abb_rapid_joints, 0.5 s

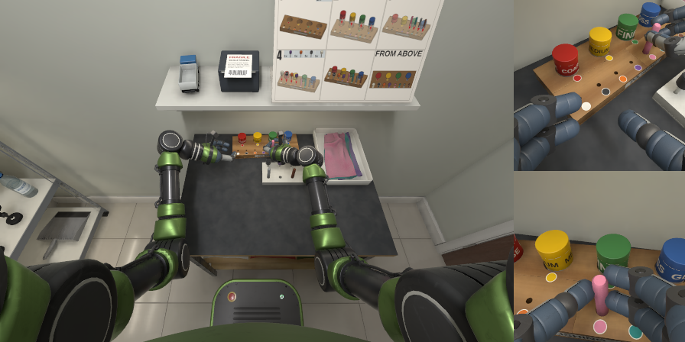R joints -5 11 90 54 -63 48, 698 -71 76, 83 19 -53, 24 -97 4, 6, tips 0 -12 146, 12 12 146, -12 11 147. L joints 7 14 94 64 -104 40, 629 109 116, 59 -53 -62, -67 -74 0, 29, tips 0 24 145, 12 -22 147, -12 -23 147. Torso joints 595. Base. Head 0 57. Camera 104 0 787, 54 0 -84, 0 -100 0
T_ROB_R: MoveAbsJ [-5.1,10.6,89.7,54.0,-62.8,48.2], vmax, fine, tool0;
T_ROB_R: g_MoveTo 6.4;
T_ROB_R: Set_thumb [0.0,-11.8,145.6];
T_ROB_R: Set_index [11.5,12.1,146.2];
T_ROB_R: Set_middle [-11.5,11.2,146.5];
T_ROB_L: MoveAbsJ [7.2,14.3,94.1,64.5,-103.6,40.4], vmax, fine, tool0;
T_ROB_L: g_MoveTo 29.2;
T_ROB_L: Set_thumb [0.0,23.6,145.4];
T_ROB_L: Set_index [11.5,-22.4,146.7];
T_ROB_L: Set_middle [-11.5,-22.9,146.7];
Set_torso [594.5];
Set_base [0.0,0.0,0.0];
Set_head [0.0,57.3];

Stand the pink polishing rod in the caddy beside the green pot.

T_ROB_R: g_MoveTo 20.6;
T_ROB_R: Set_thumb [0.0,-20.5,145.9];
T_ROB_R: Set_index [11.5,19.9,146.4];
T_ROB_R: Set_middle [-11.5,18.9,146.7];
T_ROB_L: g_MoveTo 29.5;
T_ROB_L: Set_thumb [0.0,23.9,145.5];
T_ROB_L: Set_index [11.5,-22.7,146.8];
T_ROB_L: Set_middle [-11.5,-22.7,146.8];
Set_base [-0.1,0.1,0.0];
